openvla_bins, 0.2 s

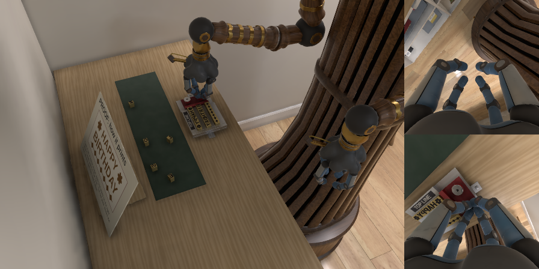R -6 -156 1389, -1 62 78, 87 -38 32, 5, tips 0 -11 178, 14 -7 179, 7 13 179, -13 7 179. L 418 138 1186, -1 63 78, -42 -71 57, 34, tips 0 27 179, 27 0 179, 0 -27 178, -27 0 179. Base. Camera 1844, 0 -63 -78

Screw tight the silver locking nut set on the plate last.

128 128 128 128 128 128 32 128 118 132 144 128 134 130 144 135 112 128 134 128 128 128 128 128 128 45 128 128 128 128 128 128 128 128 128 128 128 128 128 128 128
